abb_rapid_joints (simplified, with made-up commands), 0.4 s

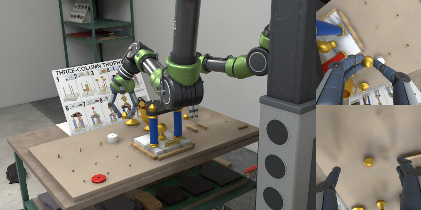R joints -7 12 75 -14 -49 -157, 604 -177 64, 0 1 -100, -98 18 0, 126, tips 0 -75 145, 12 74 147, -12 74 147. L joints -14 5 99 -37 -87 -115, 523 181 151, 1 0 -100, 58 82 1, 19, tips 0 18 145, 12 -18 147, -12 -18 146. Torso joints 781. Base. Camera -659 840 638, 78 -54 -32, -58 -82 -4
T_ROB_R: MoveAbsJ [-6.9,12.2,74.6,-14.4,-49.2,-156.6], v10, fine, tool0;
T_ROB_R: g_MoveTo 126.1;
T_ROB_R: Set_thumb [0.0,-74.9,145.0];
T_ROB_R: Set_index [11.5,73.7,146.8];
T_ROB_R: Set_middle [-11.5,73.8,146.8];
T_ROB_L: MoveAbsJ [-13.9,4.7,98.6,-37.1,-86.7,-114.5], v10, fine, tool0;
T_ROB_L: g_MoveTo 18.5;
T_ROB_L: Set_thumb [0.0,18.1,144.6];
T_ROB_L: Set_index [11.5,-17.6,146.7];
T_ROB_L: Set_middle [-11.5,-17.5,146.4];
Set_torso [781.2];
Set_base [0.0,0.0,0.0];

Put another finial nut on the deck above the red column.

T_ROB_R: Set_thumb [0.0,-74.0,145.2];
T_ROB_R: Set_index [11.5,73.7,146.9];
T_ROB_R: Set_middle [-11.5,73.7,146.9];
T_ROB_L: MoveAbsJ [-25.1,8.4,107.1,-40.5,-103.0,-114.0], v300, fine, tool0;
T_ROB_L: g_MoveTo 3.6;
T_ROB_L: Set_thumb [0.0,6.1,139.9];
T_ROB_L: Set_index [11.5,-7.2,142.9];
T_ROB_L: Set_middle [-11.5,-8.2,143.1];
Set_base [-0.1,0.0,0.0];
